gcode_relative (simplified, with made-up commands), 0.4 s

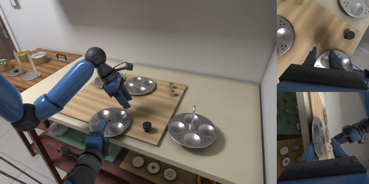R 370 32 45, 72 68 -17, 13 12 98, 56. L 514 76 74, 30 -30 -91, -71 -71 0, 42. Base. Camera 175 -444 550, 50 65 -57, 76 -64 -7

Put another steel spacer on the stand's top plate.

T1 G91 G1 X1.1 Y1.2 Z-0.1 A0.1 B-0.1 C0.0 S0.0
T2 G91 G1 X95.9 Y-16.1 Z3.5 A-1.0 B-0.6 C3.9 S42.1
